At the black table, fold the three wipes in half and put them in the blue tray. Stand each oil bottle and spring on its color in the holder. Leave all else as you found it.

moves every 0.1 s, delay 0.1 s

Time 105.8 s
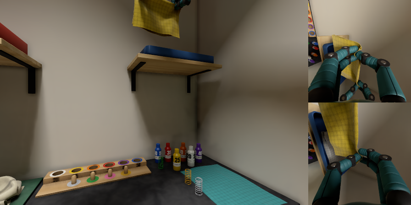C500 R517409374458546578478411541000t500495642i512505644m488506645e576434287 L486408358458547578477412541000t500498639i512488645m488491645e456411270 E500500

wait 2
B503501498
B513503493
R500501501499500500500 B528506484
L499502506 B542509477
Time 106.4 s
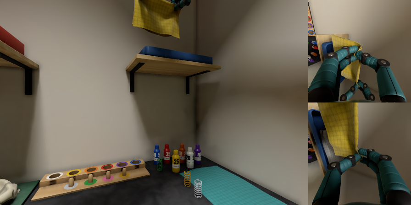C500 R522410376459546579478411541000t500495642i512505644m488506645e580436289 L491410360459547578478412541000t500498639i512488645m488491645e461413272 E500500

R499504508 B549511473
B548510474
B538508479
B523505487
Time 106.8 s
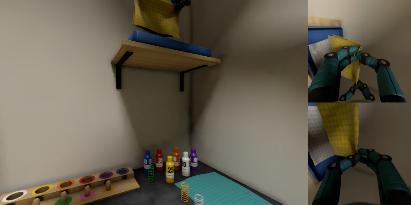C500 R520411381459547578478412542000t500495642i512505644m488506645e578435292 L489410365459548578478412542000t500498639i512488645m488491645e459412276 E500500

hold
hold
hold
R500500500
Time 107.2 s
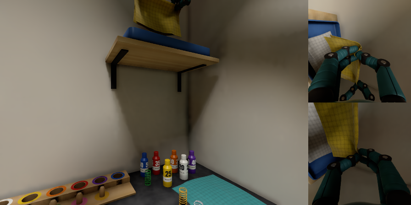C501 R521411372458547578478412541000t500495642i512505644m488506645e580436286 L490411356458547578477412541000t500498639i512489645m488491645e461414269 E500500

hold
hold
hold
hold
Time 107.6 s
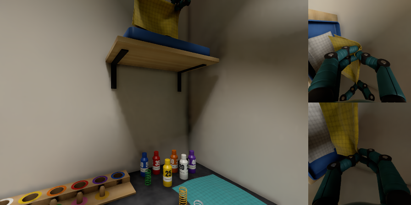C501 R521412373458547577478412542000t500495642i512505644m488506645e580436286 L490411357458547578477412541000t500498639i512489645m488491645e461413269 E500500

hold
hold
hold
hold
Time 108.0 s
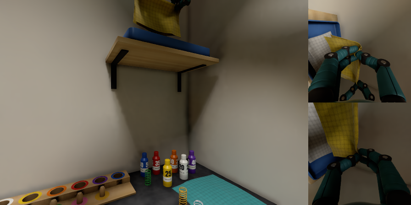C501 R521411373458547578478412541000t500495642i512505644m488506645e580436286 L490411357458547578477412541000t500498639i512489645m488491645e461413269 E500500

hold
hold
hold
hold
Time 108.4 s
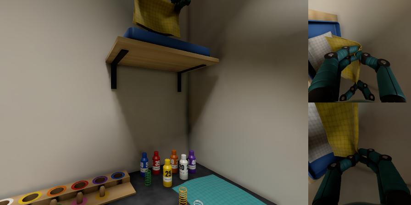C501 R521411373458547578478412541000t500495642i512505644m488506645e580436286 L490411356458547578477412541000t500498639i512489645m488491645e461414269 E500500

hold
hold
hold
hold
